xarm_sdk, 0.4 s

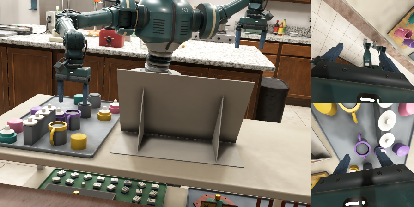R 515 -485 111, 0 -1 -100, -42 -91 1, 77. L 372 282 310, 0 0 -100, 0 -100 0, 110. Base. Camera 1753 -590 494, -91 30 -29, 29 95 8
right.set_servo_cartesian([515.3, -484.6, 111.1, 179.6, -0.1, -24.9])
right.set_gripper_position(593)
left.set_servo_cartesian([371.7, 282.5, 310.2, 179.9, -0.1, 0.0])
left.set_gripper_position(850)
base.move(0.0, 0.0, 0.0)

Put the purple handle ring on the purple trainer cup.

right.set_servo_cartesian([515.0, -484.1, 68.2, 179.6, 0.0, -24.8])
left.set_servo_cartesian([371.9, 282.3, 310.1, 180.0, 0.0, 0.0])
base.move(-0.2, 0.1, 0.0)
